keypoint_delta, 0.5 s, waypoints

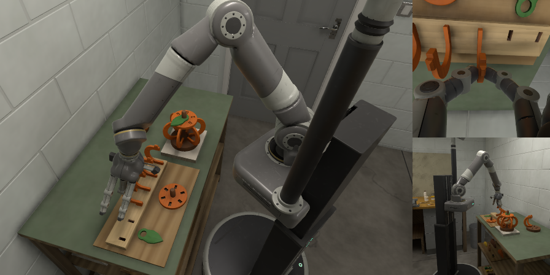R -246 820 536, -18 98 -1, -24 -6 -97, 4, tips 0 -15 176, 30 119 162, 0 12 178, -30 120 161. Base. Camera 971, 3 72 69, 100 -4 0

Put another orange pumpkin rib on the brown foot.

R499393507500499495502499503t500513494i500486509m500479490r500485510 B500500500
